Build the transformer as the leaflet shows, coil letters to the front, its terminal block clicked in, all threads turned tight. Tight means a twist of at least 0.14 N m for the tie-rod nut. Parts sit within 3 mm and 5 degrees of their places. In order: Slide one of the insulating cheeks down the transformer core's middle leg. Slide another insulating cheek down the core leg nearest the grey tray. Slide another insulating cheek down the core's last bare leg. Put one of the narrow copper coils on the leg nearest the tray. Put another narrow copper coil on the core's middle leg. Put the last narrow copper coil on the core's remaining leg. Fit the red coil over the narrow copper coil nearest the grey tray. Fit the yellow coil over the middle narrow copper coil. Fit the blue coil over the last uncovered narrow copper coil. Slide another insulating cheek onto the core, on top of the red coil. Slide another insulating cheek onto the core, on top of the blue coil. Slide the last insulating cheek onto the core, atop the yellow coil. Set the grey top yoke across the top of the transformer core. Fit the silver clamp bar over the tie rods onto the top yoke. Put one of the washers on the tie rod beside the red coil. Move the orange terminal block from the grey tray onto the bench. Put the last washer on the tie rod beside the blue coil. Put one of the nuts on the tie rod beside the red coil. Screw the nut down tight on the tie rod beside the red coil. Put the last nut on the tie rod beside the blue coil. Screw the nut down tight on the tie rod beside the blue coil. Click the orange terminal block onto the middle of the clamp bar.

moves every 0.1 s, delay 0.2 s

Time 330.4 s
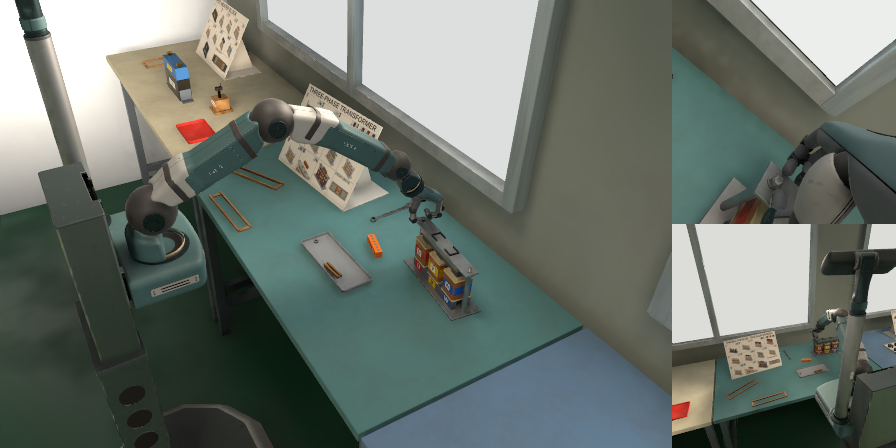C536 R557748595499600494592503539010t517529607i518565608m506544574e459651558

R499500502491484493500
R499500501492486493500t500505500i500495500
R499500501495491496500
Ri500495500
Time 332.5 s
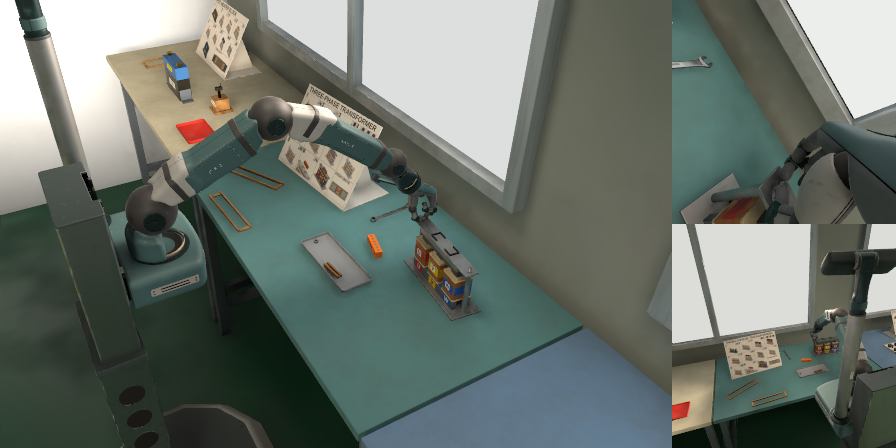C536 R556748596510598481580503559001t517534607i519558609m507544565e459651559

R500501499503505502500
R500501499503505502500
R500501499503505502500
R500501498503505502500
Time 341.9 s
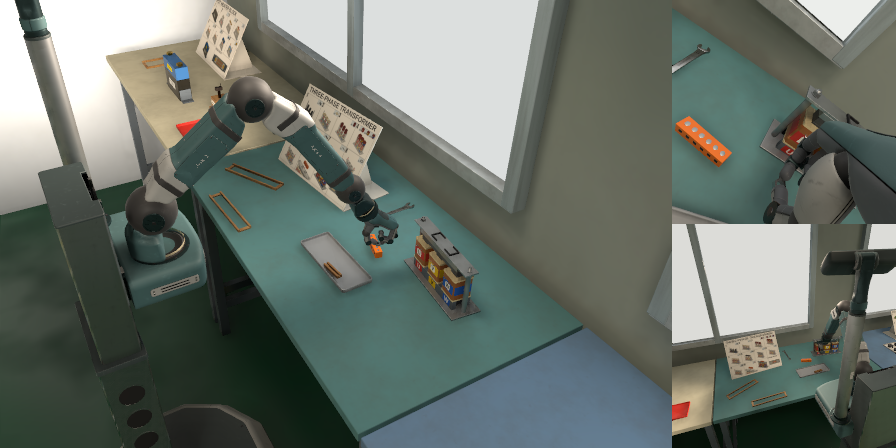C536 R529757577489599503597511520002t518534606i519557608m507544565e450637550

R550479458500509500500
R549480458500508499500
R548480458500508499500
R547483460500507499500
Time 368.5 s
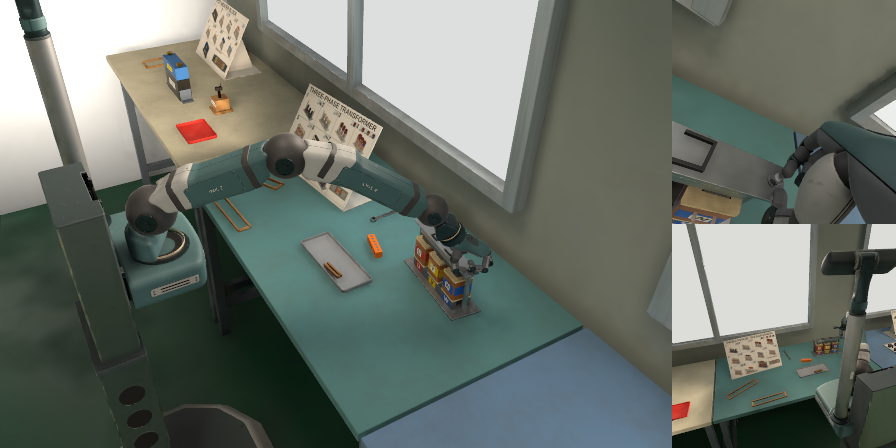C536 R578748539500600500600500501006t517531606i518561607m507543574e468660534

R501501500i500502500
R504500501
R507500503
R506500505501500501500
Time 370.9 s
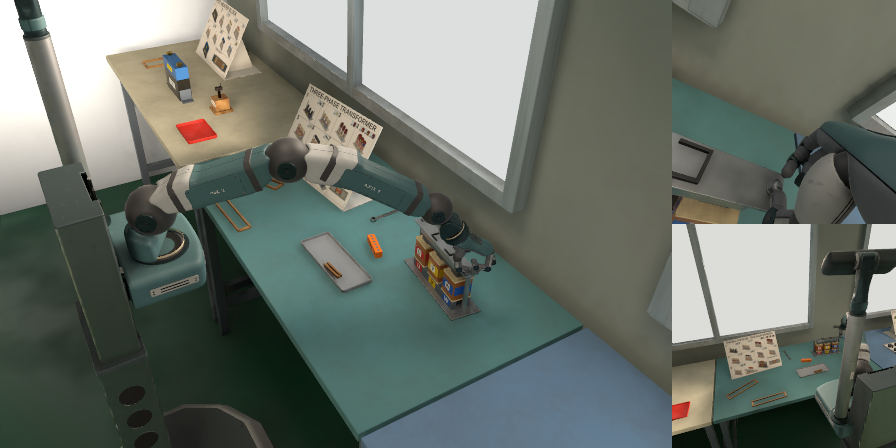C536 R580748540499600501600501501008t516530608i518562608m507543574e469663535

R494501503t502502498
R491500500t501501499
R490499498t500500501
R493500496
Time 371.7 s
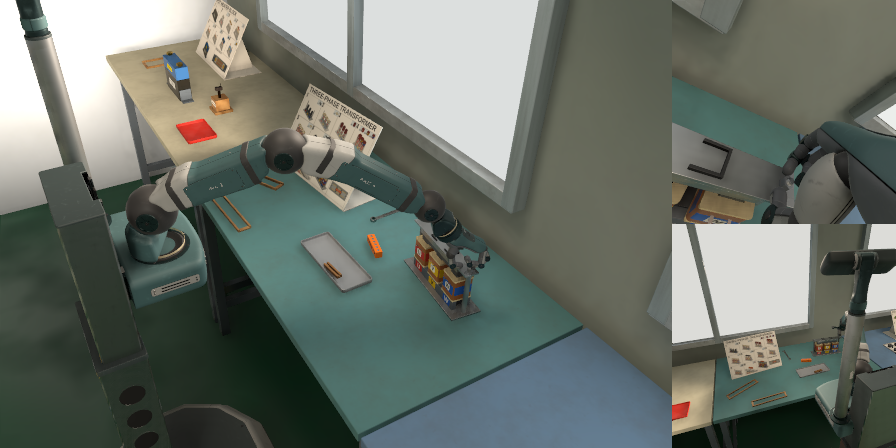C536 R576748543500600501600500501008t518531607i518566609m507543574e467658536

R506501494i500494498
R505501499i500497499
R502500500500500500500i500500501
hold
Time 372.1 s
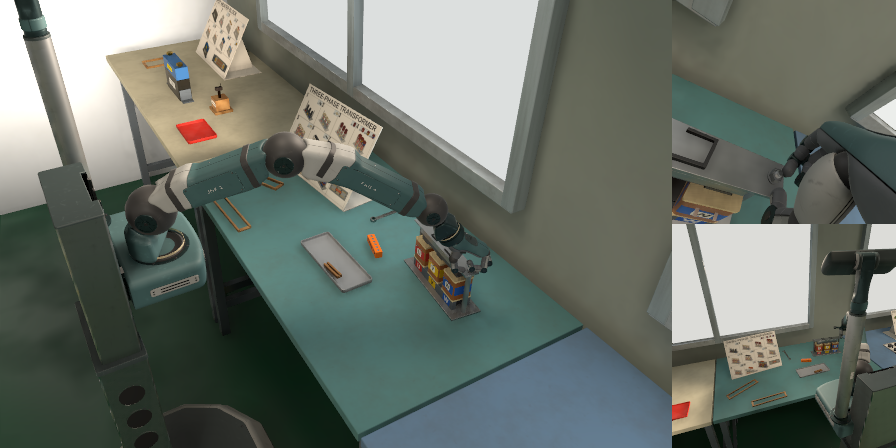C536 R578748539500600500600500500006t518531607i518562607m507543574e468660534

Ri500501500
R500500501499499500500t500498500i500502500
R501500505494491501500
R502500509488482502500
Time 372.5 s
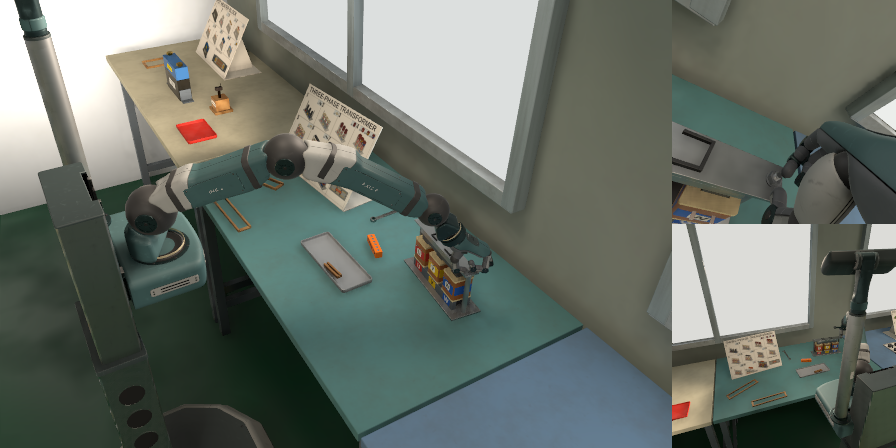C536 R578748539500600500600500501006t518531607i518562608m507543574e468661534

R502500507486479500500
R501500504485479498500
R499500502486480496500
R499500502487482495500t500505500i500495500
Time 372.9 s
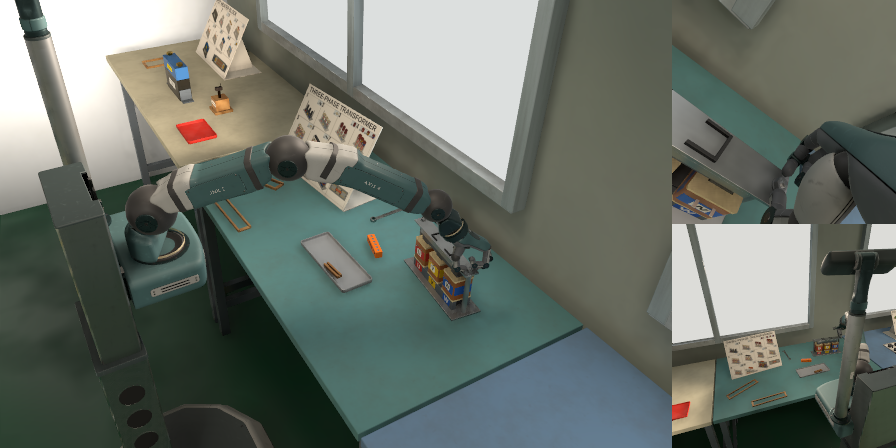C536 R579748541501599483597503525009t518530607i518564608m507543574e469662536

R500499501492490497500
R500500500498497499500i500495500
Ri501495500
R500500500500500500500t500497500i501495500
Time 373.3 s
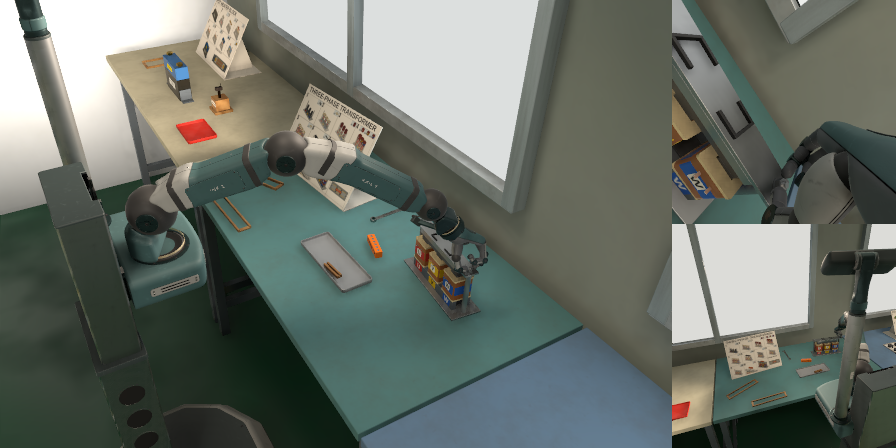C536 R579748541511595470590504544004t518533607i518561608m507543574e468661537

Rt500501498i501496498
Rt501510494i502490493m500500498
Rt502519489i503483487m500500497
Rt503520488i504481486m500500497
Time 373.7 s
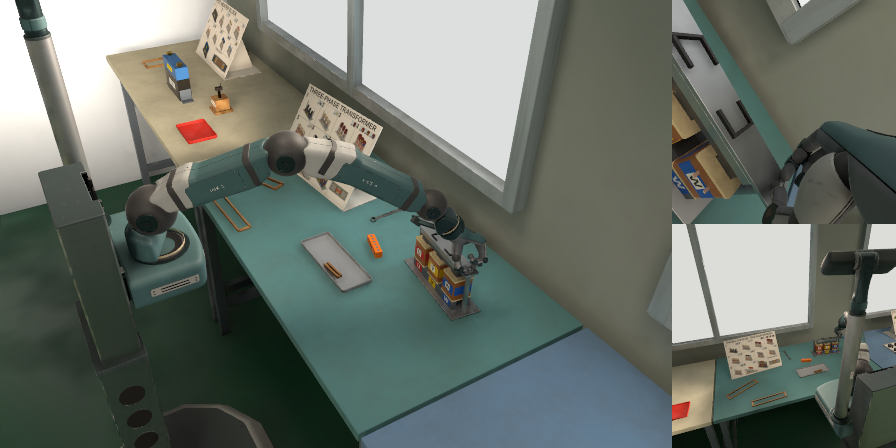C536 R579748541511595470589503545002t518532607i519557609m507543574e468661537

Rt502522487i504479485m500500497
Rm500500497
Rm500500497
Rt503521486i505478484m500500497
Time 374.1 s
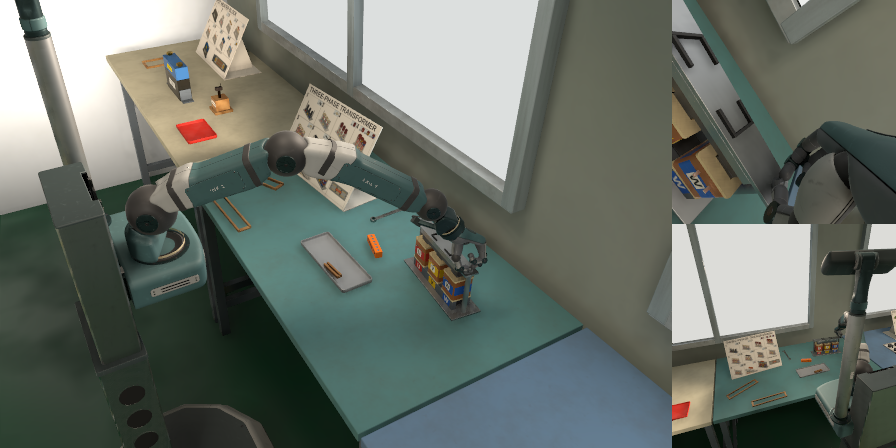C536 R579748541511595470590503544001t518534606i519557609m507543570e468661537

R500501500501501500500
R500501499505506502500m500500497
R500501499509512504500
R500501498510515504500
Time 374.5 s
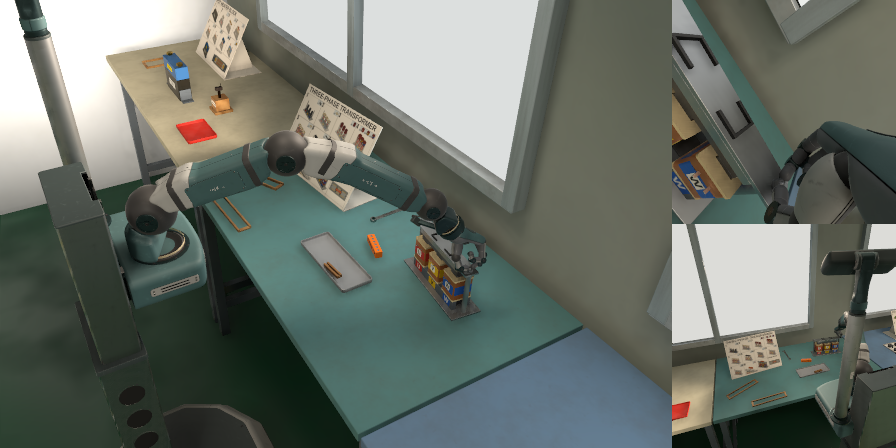C536 R579748541511595470590503544001t517534607i518557609m507543567e468661537

R500501498511515503500m500501498
R500501498511515503500
R500502498510515502500
R499502498507511501500
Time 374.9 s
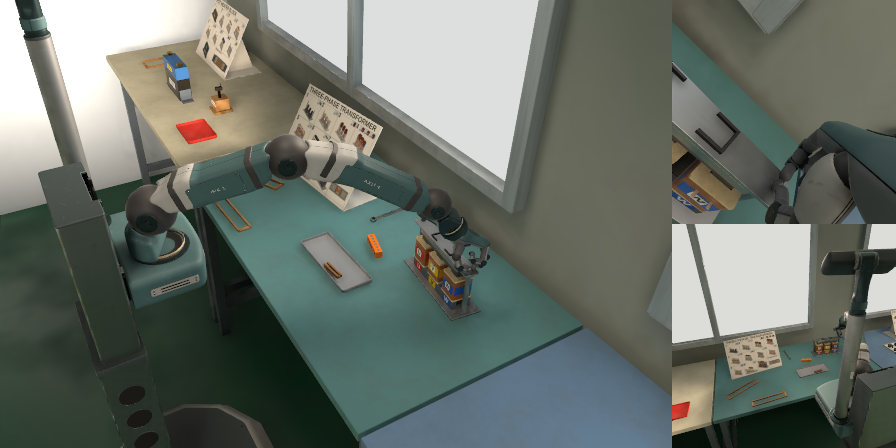C536 R579748541501599483597503526001t516534607i518557609m507543564e469663536

R499502498505507501500
R499502498504506501500
R499502498504506500500
R499502499503505500500
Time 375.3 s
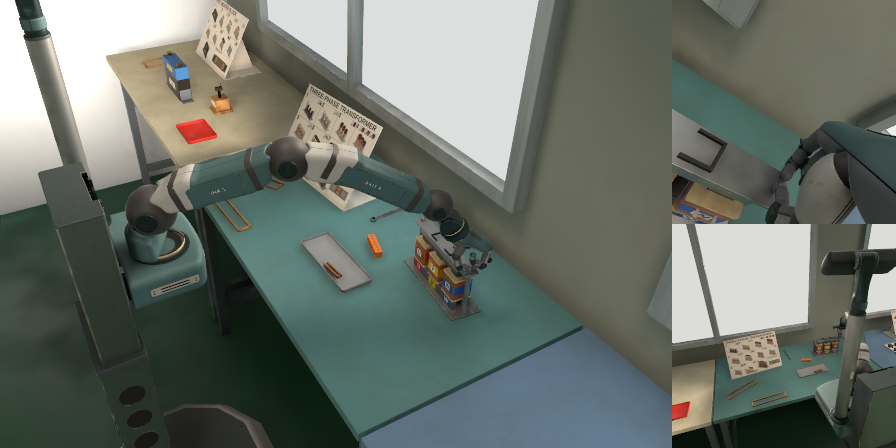C536 R579748541497600494599504510001t516534607i518557609m507544563e469663536

R499502499503505500500
R499502499503505500500
R499502499503505500500
R499502499504506500500
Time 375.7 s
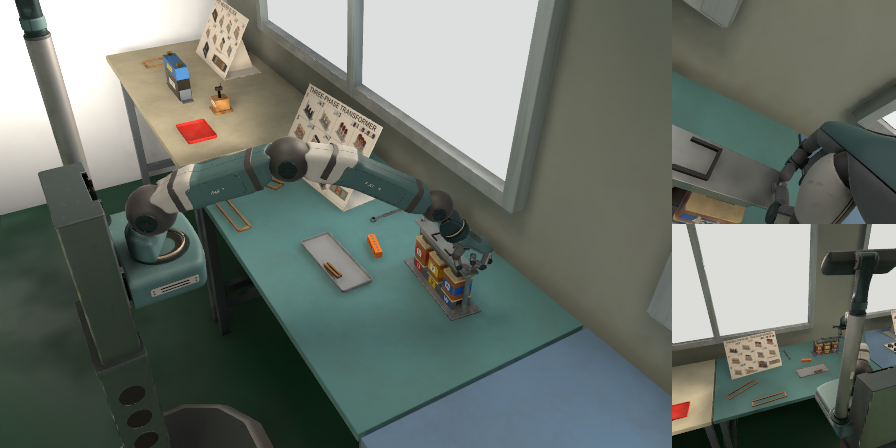C536 R579748541497600500600503502001t516534607i518557609m507544563e469663535

R499502499504506500500
R499502499503505500500
R499502499503505500500
R499502499504505500500
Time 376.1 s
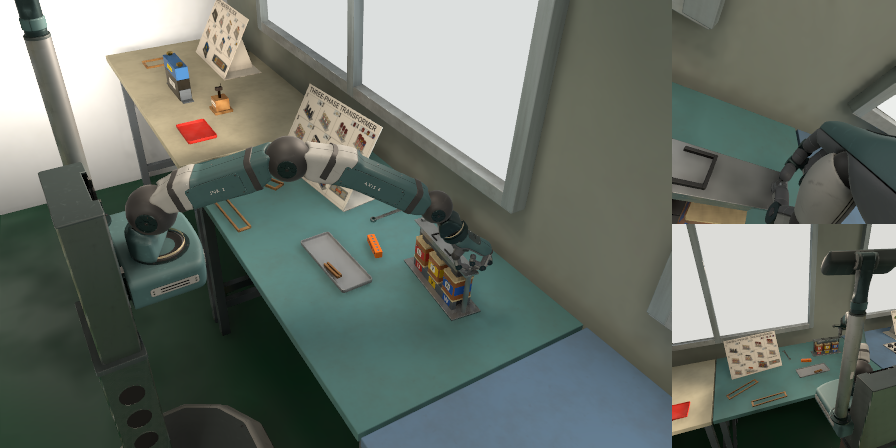C536 R579748541497600505600503495001t516534607i518557609m507544563e469663535

R499502499504505500500
R499502499504505500500
R499502499504505500500
R499502499504505500500
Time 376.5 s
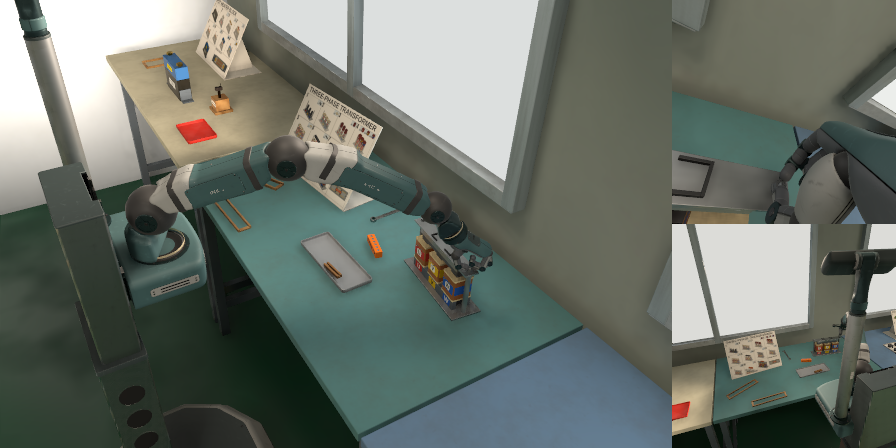C536 R579748541498600510599503489001t516534607i518557609m507544563e469662535

R499502499504505500500
R499502499504505499500
R499502499504506499500
R499502499504506499500
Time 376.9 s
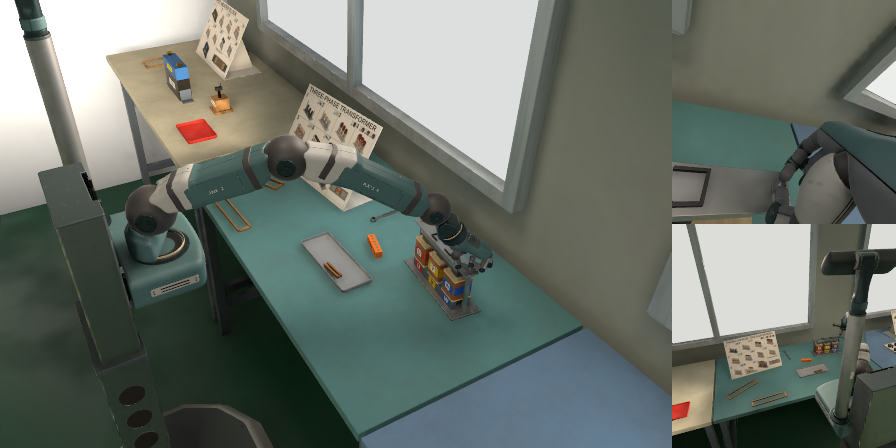C536 R579748541500599515598503481001t516534607i518557609m507544563e468661534

R499502499504505499500
R499502499504505500500
R499502499504505500500
R499502499504505499500
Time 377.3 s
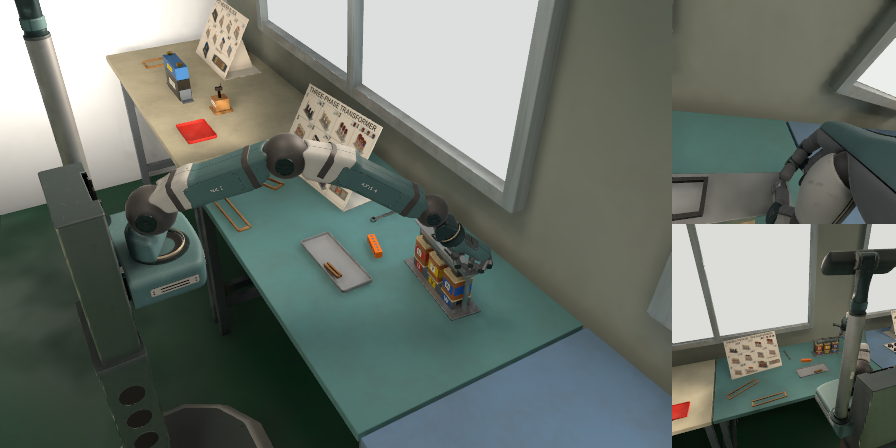C536 R579748541503598520596503474001t516534607i518557609m507544563e468660534

R498503499504505499500t506522485i505479485m500501499
R498503499504505499500
R499503499504506499500
R499503500504506499500
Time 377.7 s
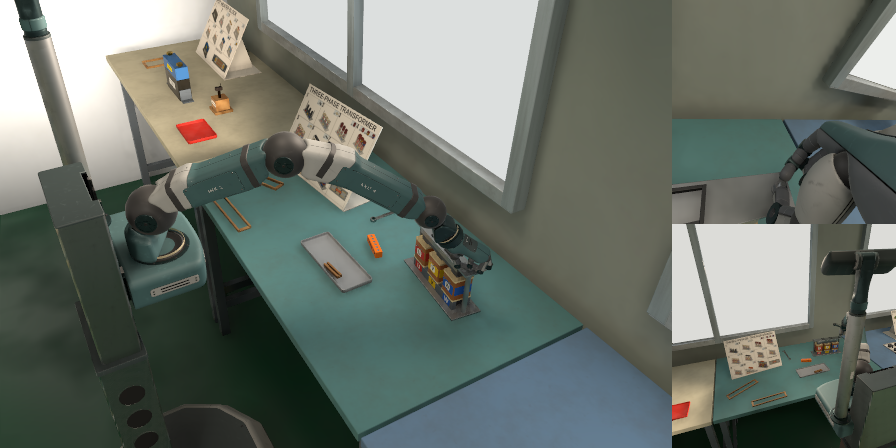C536 R579748541505597525595503468002t516534607i518557609m507544563e468659534

R499503500504505499500
R499503500504505499500
R499503499504506499500
R499503499505506498500
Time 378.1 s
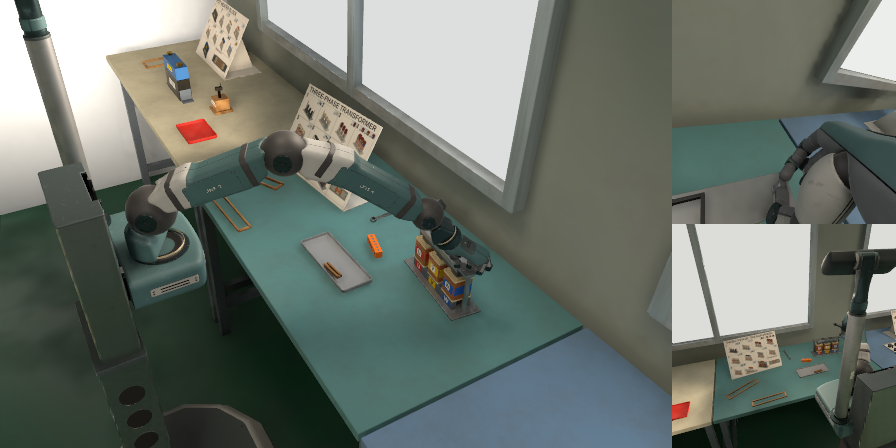C536 R579748541509595530592503461002t516534607i518557609m507545562e467658534

R499503499504505498500
R499503500503503499500
hold
hold
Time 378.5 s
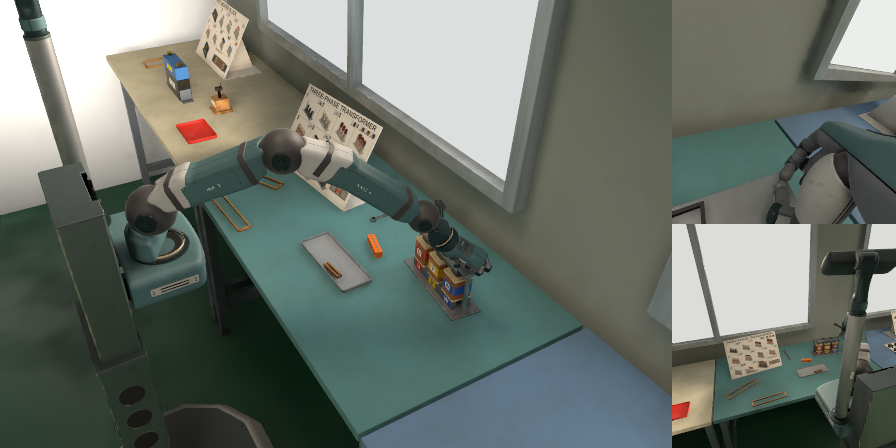C536 R579748541515593534589503455002t515534607i518557609m507545562e467657534

Rt505518489i503483489
Rt502506497i501494497
Rt500499500i500501500
Rt499496500i499503500
Rt500494501i499505500
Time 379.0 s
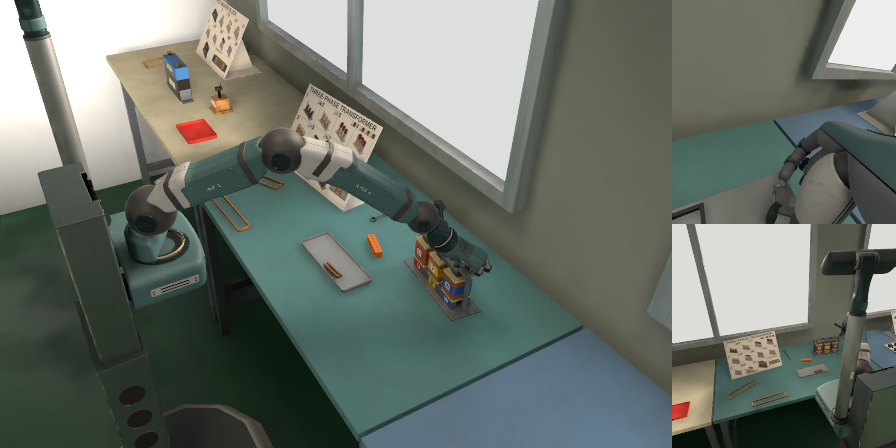C536 R579748541515592535589503454002t516534607i519558609m507545562e467657534

Rt501493500i499508499m500499505
R500499499500500500500t502498500i499506499m500498507
Rt502500499i500502499m500499508
Rm500500506
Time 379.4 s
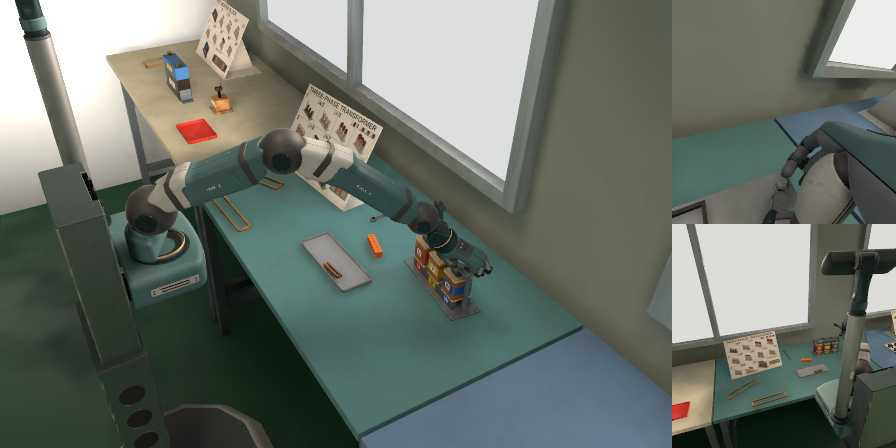C536 R579749542515592535589503454011t516528607i518564608m507544565e467657534

Rt500501500i500499500m500500505
Rt500501500
hold
hold
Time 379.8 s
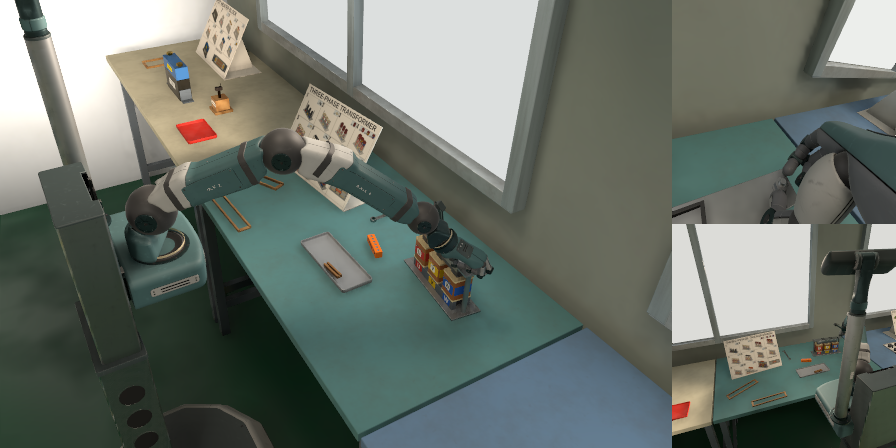C536 R579748541515593535589503454010t517529607i518565608m507543574e467657534

R500499500492491503500
R501499499485481506500
R501500498482477507500
R501500497484478505500
R500499498490486502500
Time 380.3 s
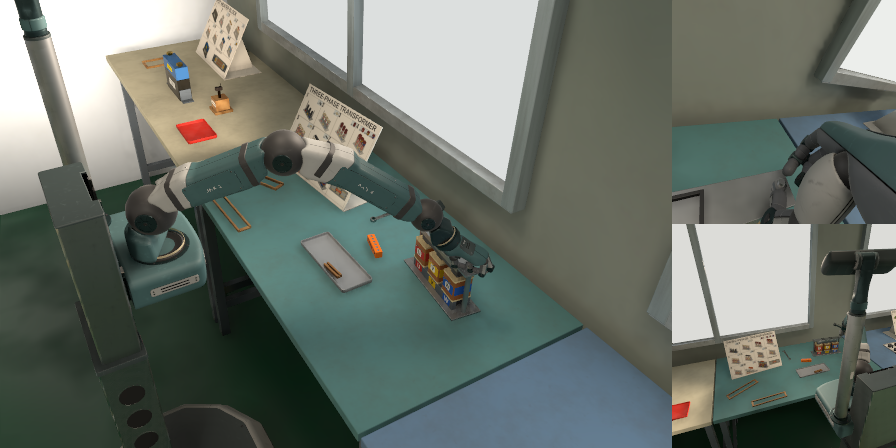C536 R579748541504597523595503470010t517529606i518565608m507543574e468660534

hold
hold
hold
hold
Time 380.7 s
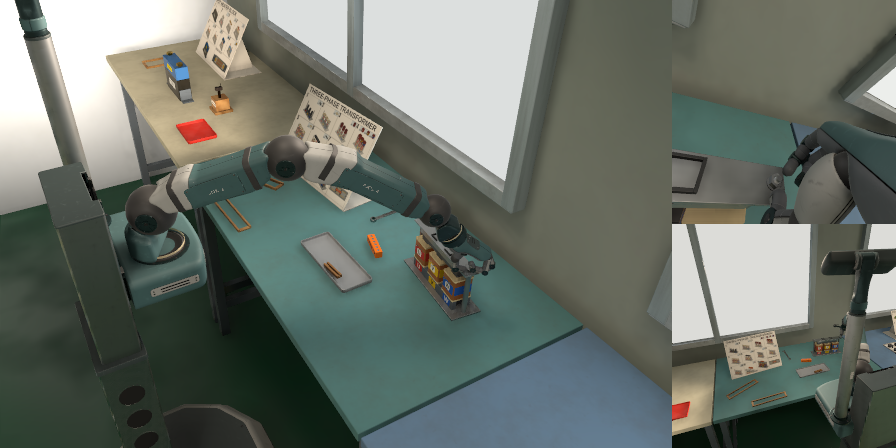C536 R578748539498599511599503486010t517529606i518565608m507543574e469662534

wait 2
R494489508500499500500t499493501i499506500
R486479519500498500500
R475481532501496500500t499495500
R467490542501495500500t500498499
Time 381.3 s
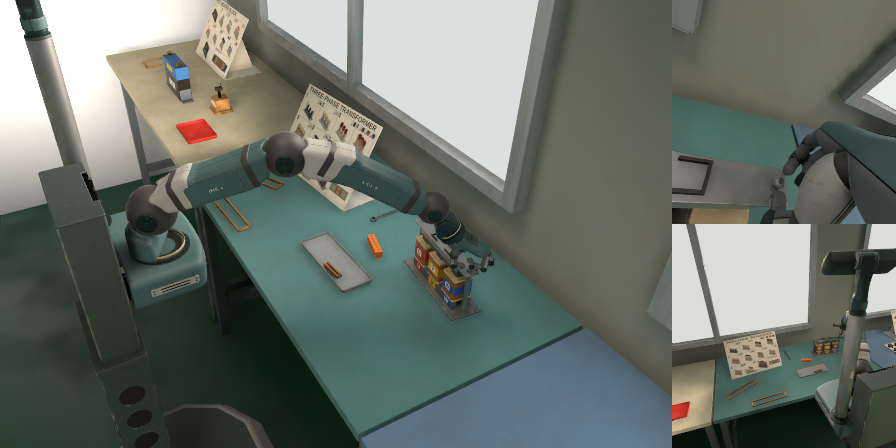C536 R577745542498599511599503487014t517526607i517568608m507543574e468660534

R462498549502494499500
R460501552502494499500
R459503553502493500500
R460504553502493500500
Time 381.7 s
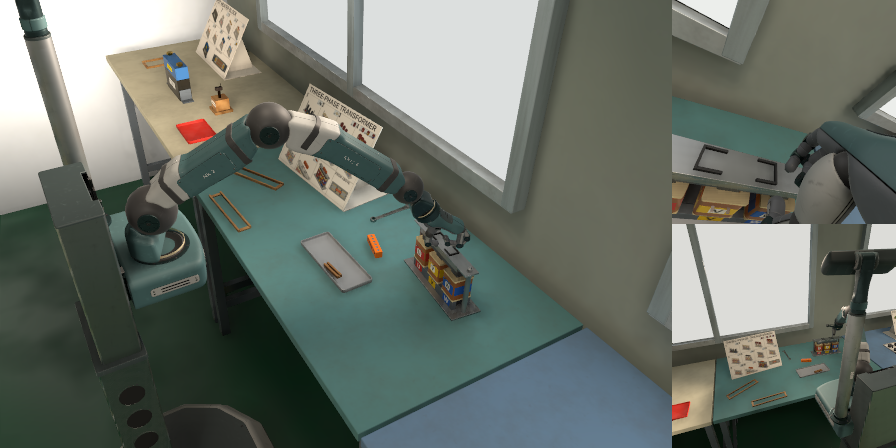C536 R562742560499599513600502495019t517523606i517571608m507543574e460646541

R460506553502493500500
R460509553502492500500
R461515552502492500500
R464522549502492500500
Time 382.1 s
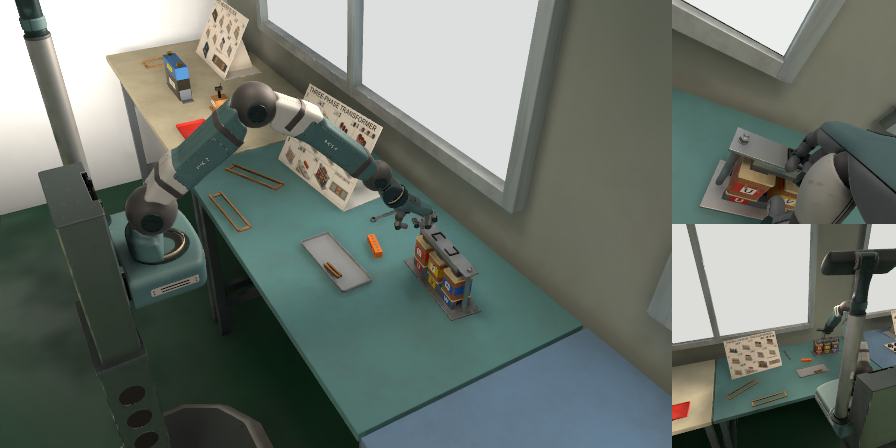C536 R545744582498599516600501506019t517523606i517571608m507543574e451638549

R468533544502493500500
R473541537502494500500
R478541529501495500500
R483537523501496500500
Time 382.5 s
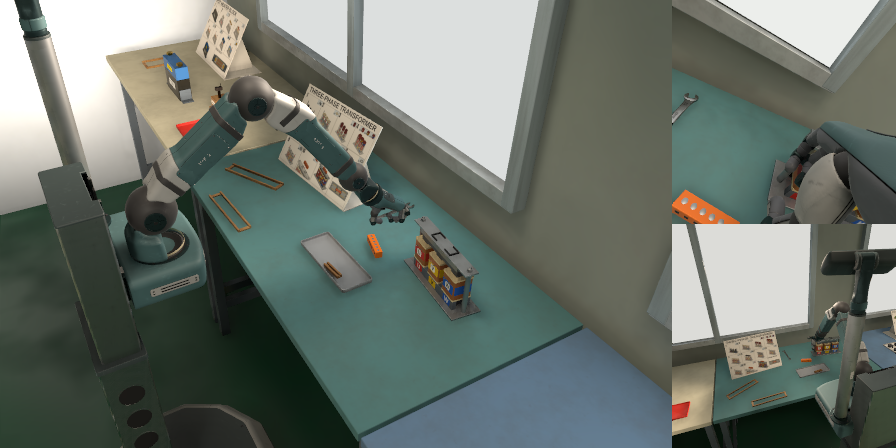C536 R529758603497598518598500518019t517523606i517571608m507543574e450640561

R488530517500497500500
R491523511500498500500
R495512506500499500500
R498504502
